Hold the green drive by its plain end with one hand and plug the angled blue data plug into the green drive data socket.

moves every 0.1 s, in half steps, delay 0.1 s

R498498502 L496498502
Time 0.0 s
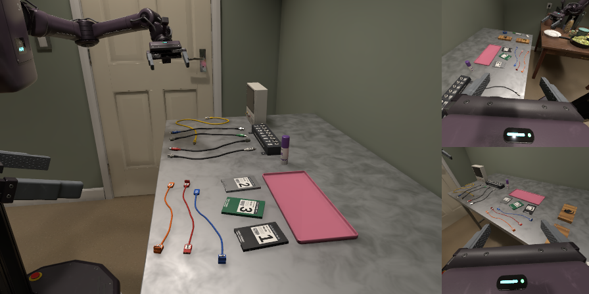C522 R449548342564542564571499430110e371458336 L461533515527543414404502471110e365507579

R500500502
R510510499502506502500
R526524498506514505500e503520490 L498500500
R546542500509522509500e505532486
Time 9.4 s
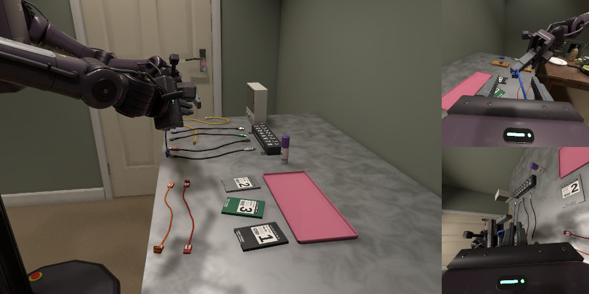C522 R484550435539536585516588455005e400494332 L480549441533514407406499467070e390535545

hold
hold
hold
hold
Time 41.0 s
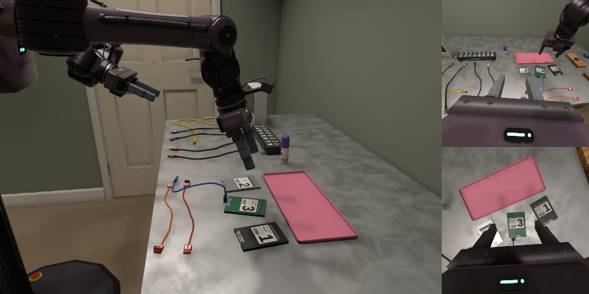C522 R522574410533594493481500402084e441497370 L458547461589545495495500400045e395524549

R496498500
hold
hold
hold
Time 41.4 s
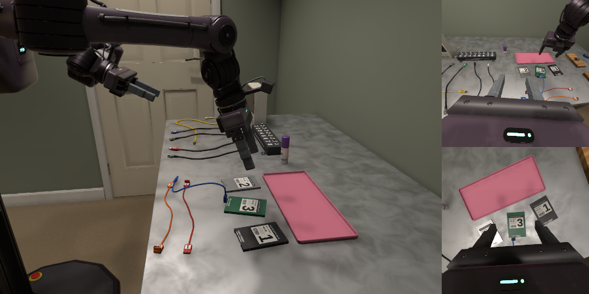C522 R522574410533594493481500402084e441497370 L458547460589544495495500400045e395524549

hold
hold
hold
hold
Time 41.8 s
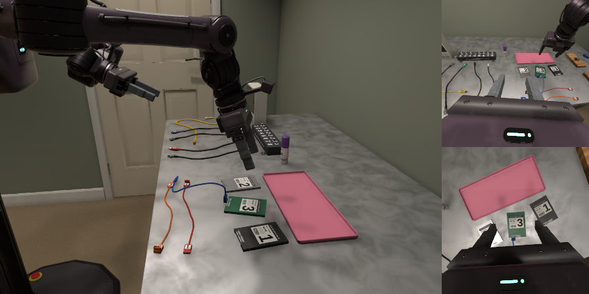C522 R522574410533594493481500402084e441497370 L458547460589544495495500400045e395524549

done
